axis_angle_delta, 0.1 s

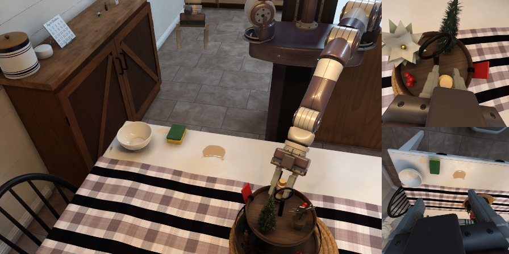R 230 -424 1133, 37 3 -93, -28 96 -8, 94. L 731 -33 958, 65 -22 -72, -32 -95 -1, 29. Camera 1345 -63 1729, -71 -25 -65, -28 96 -7

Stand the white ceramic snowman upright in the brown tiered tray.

right position: 0.0 0.0 0.0; rotation: -0.74 -0.67 0.10 0.1
left position: 0.0 -0.1 -0.6; rotation: -0.50 -0.83 0.26 0.1; gripper: 1.9
